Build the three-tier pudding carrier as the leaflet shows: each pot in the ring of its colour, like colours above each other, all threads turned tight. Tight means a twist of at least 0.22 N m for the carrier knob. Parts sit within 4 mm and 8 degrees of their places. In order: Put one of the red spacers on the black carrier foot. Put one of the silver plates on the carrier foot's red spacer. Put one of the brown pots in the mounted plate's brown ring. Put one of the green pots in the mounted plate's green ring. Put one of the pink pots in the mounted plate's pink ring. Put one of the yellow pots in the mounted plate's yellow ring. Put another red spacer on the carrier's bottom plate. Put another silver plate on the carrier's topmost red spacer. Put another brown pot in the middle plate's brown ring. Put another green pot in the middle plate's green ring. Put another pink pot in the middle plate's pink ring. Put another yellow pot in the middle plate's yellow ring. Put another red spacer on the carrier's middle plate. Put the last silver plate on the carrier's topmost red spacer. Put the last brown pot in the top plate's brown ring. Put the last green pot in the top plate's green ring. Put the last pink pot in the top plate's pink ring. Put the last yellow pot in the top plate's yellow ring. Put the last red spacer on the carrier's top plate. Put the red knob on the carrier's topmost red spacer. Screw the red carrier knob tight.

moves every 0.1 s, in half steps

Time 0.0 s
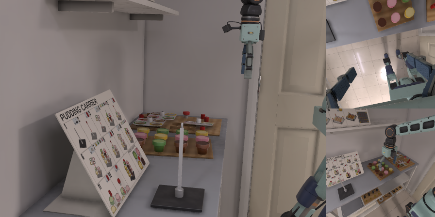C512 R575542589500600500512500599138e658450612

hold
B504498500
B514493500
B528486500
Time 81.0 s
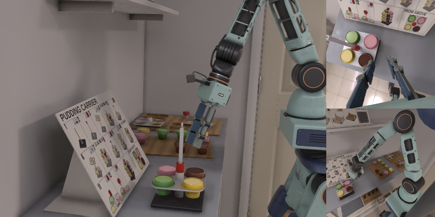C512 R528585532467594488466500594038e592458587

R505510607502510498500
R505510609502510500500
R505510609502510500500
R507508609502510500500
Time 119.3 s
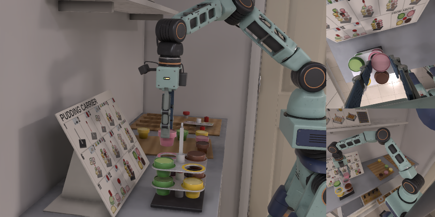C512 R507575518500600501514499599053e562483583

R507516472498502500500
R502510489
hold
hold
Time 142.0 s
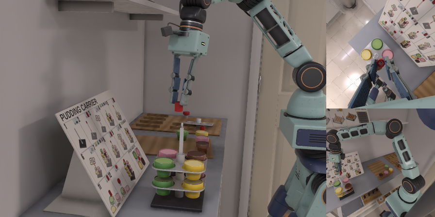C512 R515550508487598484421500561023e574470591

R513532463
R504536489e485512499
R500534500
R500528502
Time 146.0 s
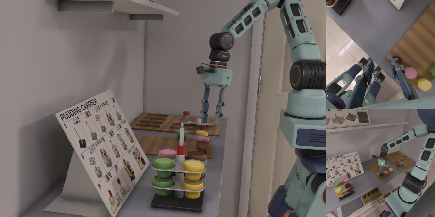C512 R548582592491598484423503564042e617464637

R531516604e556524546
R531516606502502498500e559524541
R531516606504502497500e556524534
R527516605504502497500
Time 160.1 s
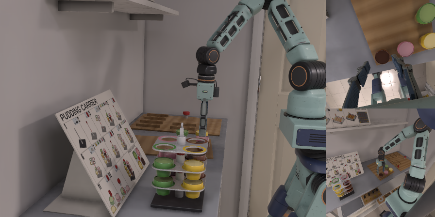C512 R542597604500600500513500599068e600466632

R505528515500498500500
R501514504
hold
R500500500502500500500
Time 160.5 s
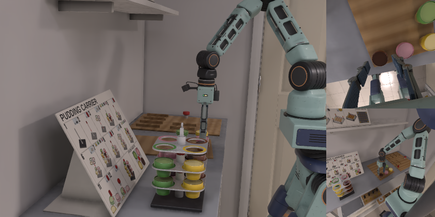C512 R543599605500600500512500599068e599468633

hold
hold
R498510498
R498522498
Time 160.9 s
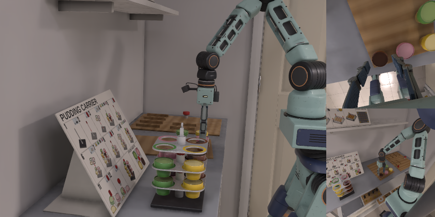C512 R543601605500600500512500599068e598468633

R498532498
R498536498
R498530498e478518511
R500520500e487514509
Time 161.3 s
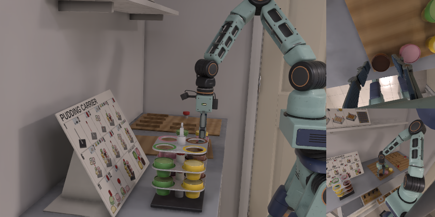C512 R542608605500600500512500599068e592472635

hold
R500502500
hold
R500500500500500500479
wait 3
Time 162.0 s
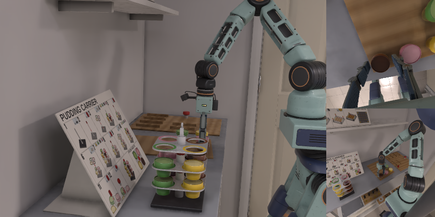C512 R542609605500600500512500599068e592472635

hold
hold
hold
hold
R500498498
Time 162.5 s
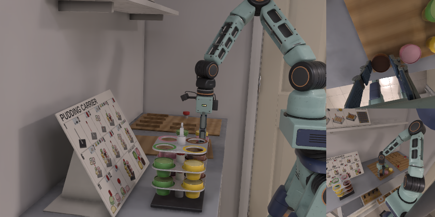C512 R542609605500600500512500599053e592472635

R498484492
R496466480500498500490
R494452458500494500500
R489444435500488500500
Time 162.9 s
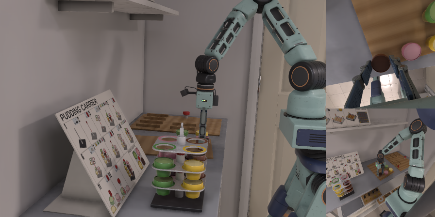C512 R541602600500600500510500599053e594469632

R488442419500486498500e498484470
R487446411500486498500e489490474
R486452409498486500500e484494471
R486454407498486500500e479496467
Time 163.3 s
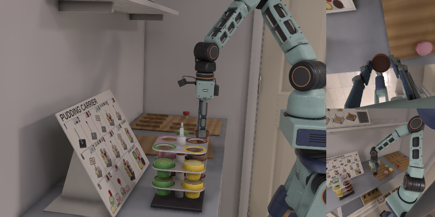C512 R538590581500600501500499600053e593466624

R486456407498486500500e475500466
R485456405500486500500e471502465
R485456405500486500500
R486458409498486500500
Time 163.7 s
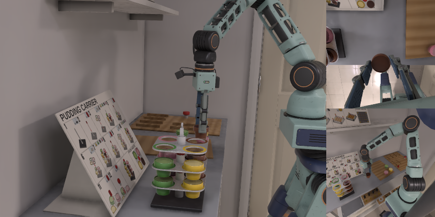C512 R535580561500600501489499599053e586466616

R486458409498486500500
R486456407498486500500e464512460
R484456407500486500500e461516459
R484458409500486500500e462518452
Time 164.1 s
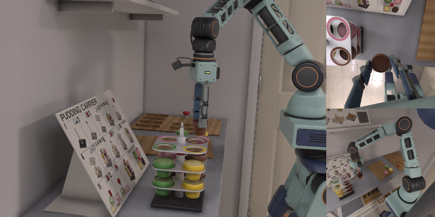C512 R532571540500600501478499598053e579468607

R485460405498484500500
R485464405498484500500
R485472413498488500500
R487482425498490500500
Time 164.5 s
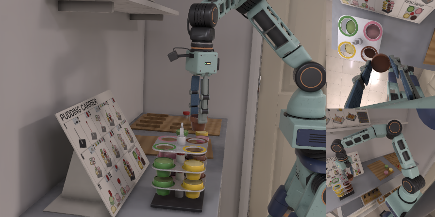C512 R528563520501600500467500595053e571473594

R492498449498492502500e477522466
R497510472498494502500e482516483
R498510488
hold
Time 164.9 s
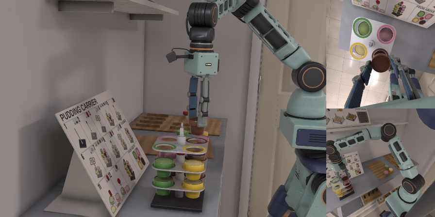C512 R527564512500600500463500593053e567476589

hold
hold
R502516498
R504534497
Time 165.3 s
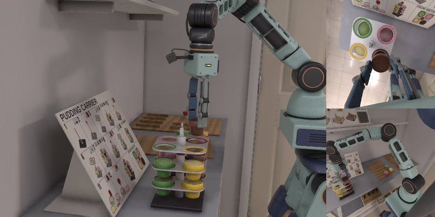C512 R527565512500600500463500593053e567477589

R502544498
R500544500
R500536500
R500524500500500500514
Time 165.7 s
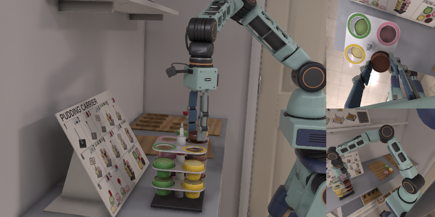C512 R527575512500600500463500593053e565479588

R500512500
hold
hold
R500496502
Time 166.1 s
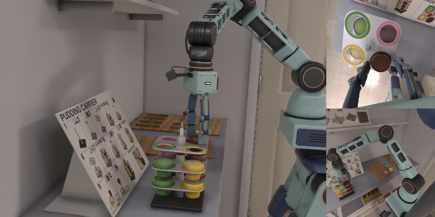C512 R528576512500600500463500593067e564480587

R499480506
R499466516e511488516
R499462547500502500500e520480539
R499468578e532470559
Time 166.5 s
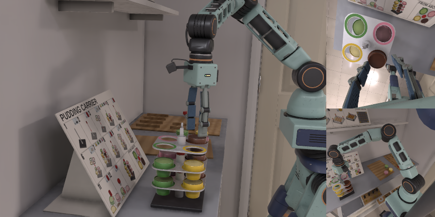C512 R527570517500600500464500593067e567477592

R499484598500502500500e535472566
R498504602e533480567
R498518604502502498500e531486563
R498524604502504498500e530490559
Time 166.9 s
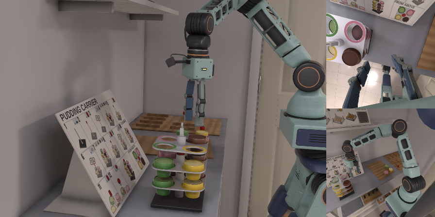C512 R527570539500600500465500594067e575471607

R498526602e532494557
R498528602502502500500e531496555
R497528600502502500500e528498551
R496528603502502500500e528500551
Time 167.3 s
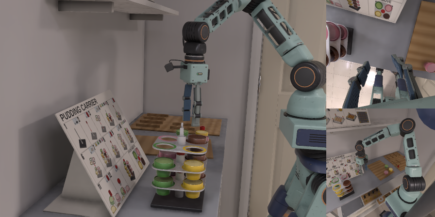C512 R526576561500600500467500594067e582470620

R498528602502502500500e528504550
R498528602502504500500e530506547
R498528602e529508545
R498528602500502500500e527510546
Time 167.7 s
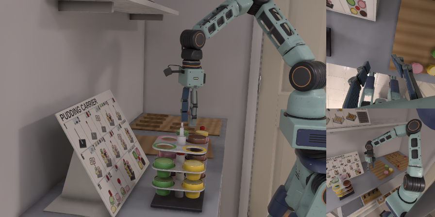C512 R526582584500600500469500595067e589472631

R498526602500502500500e525512544
R498526602502502500500e525516542
R498528604502504500500e522520540
R498528602e522520540
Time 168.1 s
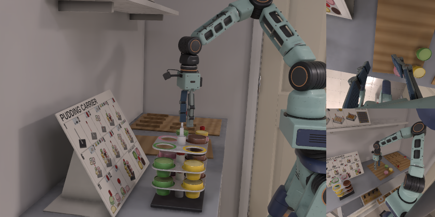C512 R526588607500600500470500596067e594475641

R497526600e520522539
R498528602502502500500e520524539
R498528602502504500500e518526537
R498528602e517528535
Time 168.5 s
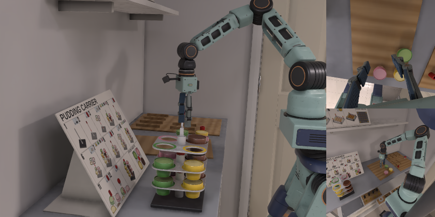C512 R525594629500600500472500596067e599481650

R498524592500502500500e514526532
R499520580e511522526
R500516561502502502500e507516517
R499510539e506512511
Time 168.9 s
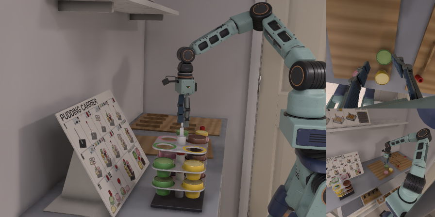C512 R525599646500600499473501596067e601487656

R499504516
hold
hold
hold
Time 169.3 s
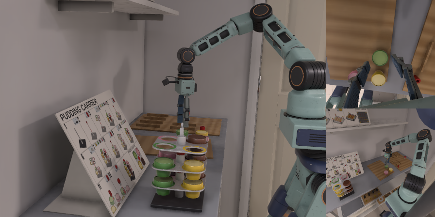C512 R525599649500600500473500596067e602488657

hold
hold
R500510500
R498522498
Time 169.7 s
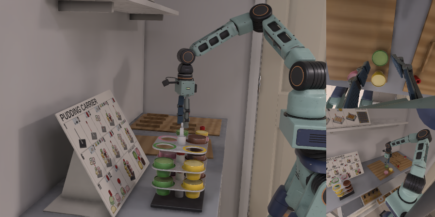C512 R525601649500600500473500596067e601488657

R498532498
R498536498
R500532498
R500520500
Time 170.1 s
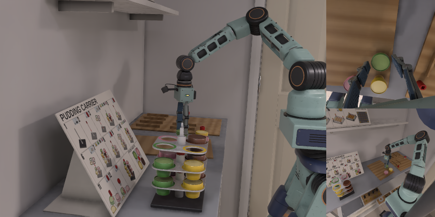C512 R524608648500600500473500596067e598491658

hold
R500502500
hold
R500500500500500500479
hold
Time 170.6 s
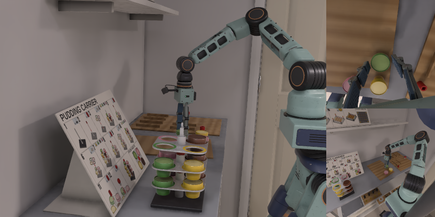C512 R524609648500600500473500596065e598491658

R500500500
hold
hold
hold
R500490498
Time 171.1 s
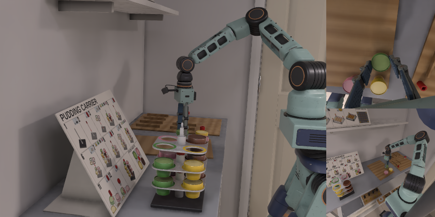C512 R524608648500600500473500596053e598491658

R499468496500500500490
R497442484e512476487
R493420467e512464479
R489418445e504458469
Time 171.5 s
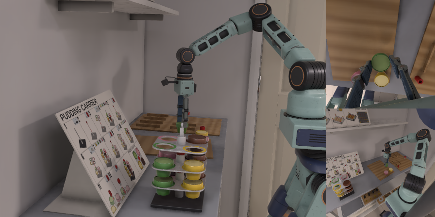C512 R523597645500600500473500596053e601486655

R485428423500498498500e493462463
R482444408e482470461
R481456402e474476460
R478466396498498500500e468482461
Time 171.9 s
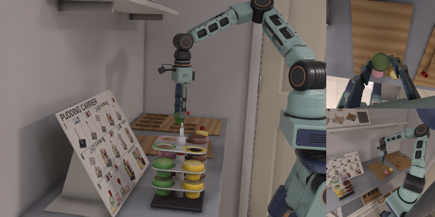C512 R520584626500600501473499596053e597478646

R477474394498496500500e464488462
R477478394e460492461
R479480392e457494457
R479480394500498500500e457496456
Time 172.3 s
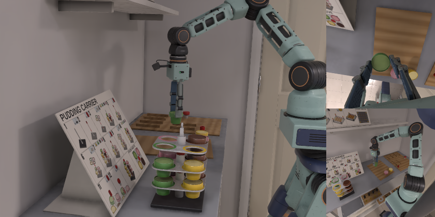C512 R515579602501600500471500596053e588476637

R477480394e459500455
R477480394498498500500e456502454
R479480394498498500500e458504451
R479480394498498500500e457508447
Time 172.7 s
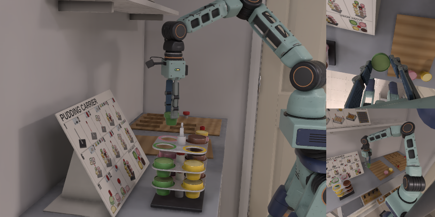C512 R510574579501600500469500595053e578476626

R479480394498496502500e456510443
R479480394e456512441
R479480392e457516435
R477480394500498500500e458520433
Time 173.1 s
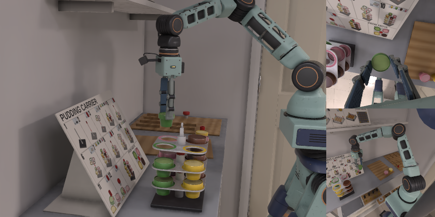C512 R505570555500600500468500595053e568479613

R477478394e459522428
R479478392498498500500e465524423
R481480394498498502500e470526420
R481480394498498502500e473528416
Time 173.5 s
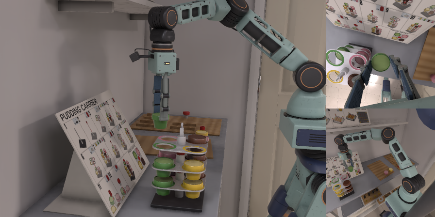C512 R500565532501600500466500594053e560485595

R485478393498498502500e476530409
R491480394500498500500e485532403
R500480394500498502500e493532402
R513486402498496502500
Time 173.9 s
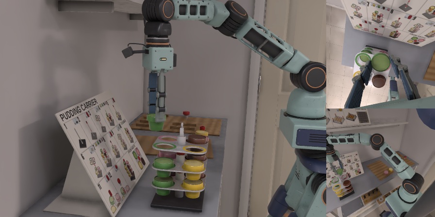C512 R498561508501600501465500594053e556493574

R533496418
R536508446
R523520473
R508522490
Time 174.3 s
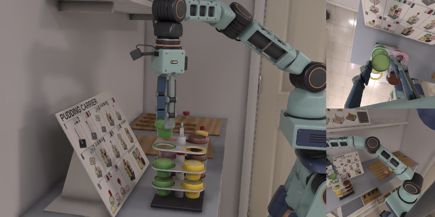C512 R505562495500600500464500593053e558494565

hold
hold
hold
hold
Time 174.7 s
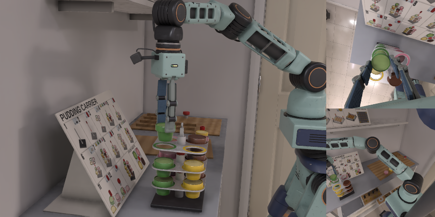C512 R505564495500600500464500593053e557495566

R500516500
R500534500
R498546500
R498544500
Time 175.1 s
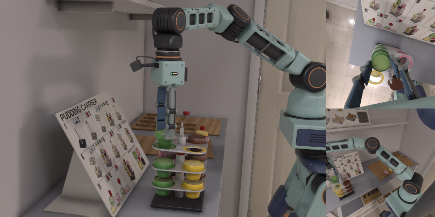C512 R505570495500600500463500593053e556496566

R500534502e489514506
R500522500500500500514
R500510500
hold
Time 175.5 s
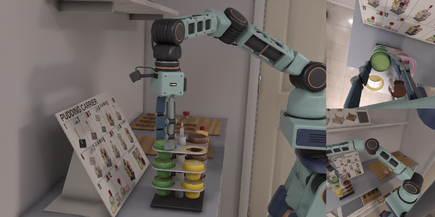C512 R505576495500600500464500593064e555498567

hold
R500498502
R498482502
R497462507
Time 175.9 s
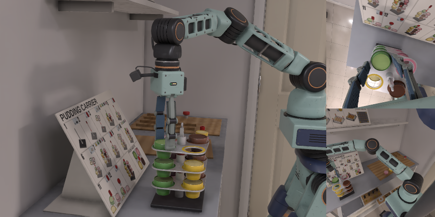C512 R504574495500600500464500593067e555498567

R486446523500502500500
R474444546500506500500
R473472572500508500500
R483508589500510500500e499478576
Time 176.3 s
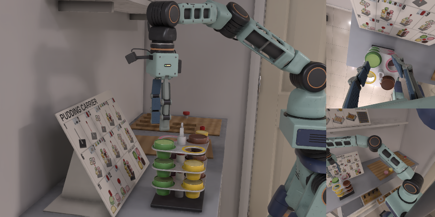C512 R500565505500600500467500594067e556493573

R501524598500510500500e504472591
R518524600500510500500e516464593
R529522598502512500500e525462587
R533522593502512500500
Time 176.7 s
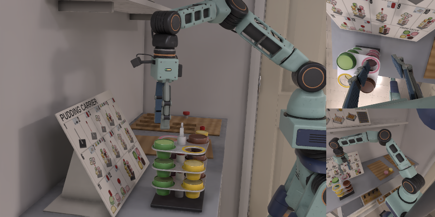C512 R503570527500600500475500597067e560485593

R535522593500510498500
R537522595500510498500
R537522595502510500500e543472565
R539522594502510500500e545476563
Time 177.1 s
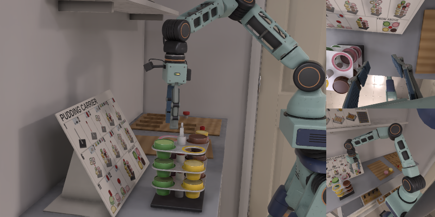C512 R511575547499600500483500599067e569477609

R539522594500510498500
R539522594500510498500
R541522596502510498500
R541522594502510498500e550482545
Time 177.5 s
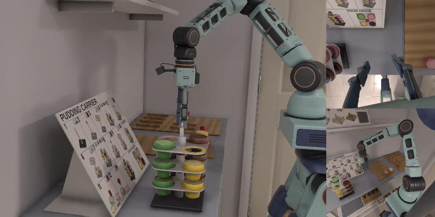C512 R520580568499600500491500600067e581471620

R538522592502510498500e548488546
R537524595502510498500e550488539
R539522596502510500500e554486534
R539522596502510500500e551488533
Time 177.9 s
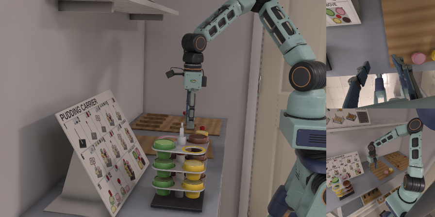C512 R529585589500600500499500600067e592469629

R539522594500510500500e549492531
R539524594500510498500e549496529
R541528594502510498500e542500528
R538532590502510500500e538504529
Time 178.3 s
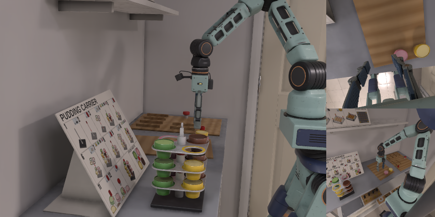C512 R538590610500600500506500600067e603468636

R534534581502510500500e530506527
R530536568502508500500
R517532546502504500500
R509526523
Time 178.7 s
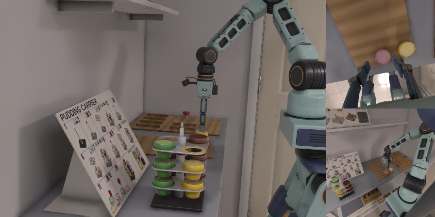C512 R544598624500600500512500599067e608470642

R502514508500502500500
hold
hold
R500500500
hold
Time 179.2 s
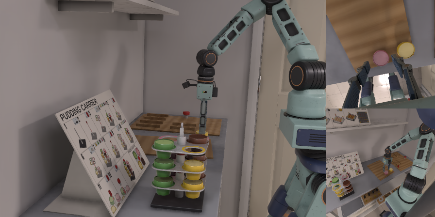C512 R544600625500600500513500599067e607470643

hold
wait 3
R500512500
R498524500
R498532502
